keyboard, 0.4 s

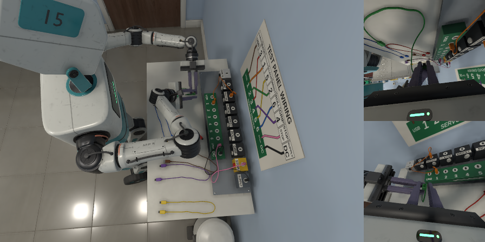R 70 932 512, 68 61 40, 6 50 -87, 24. L 69 948 532, 6 50 -86, 100 0 7, 15. Base. Camera 1069, 1 93 36, 100 -1 0

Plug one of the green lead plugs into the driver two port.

R> x24 L> x15
